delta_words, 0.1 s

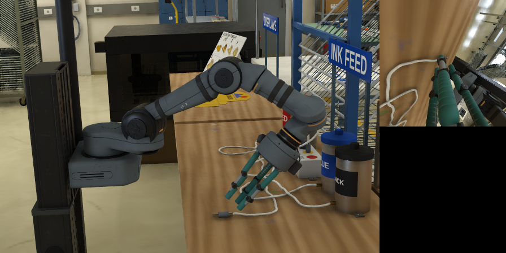R 106 585 1447, -65 76 -3, -34 -32 -88, 34. Base. Camera 636, -1 25 97, 100 3 0

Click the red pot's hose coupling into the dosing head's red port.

R left 14 down 9 away 1 ccw 2 tipleft 4
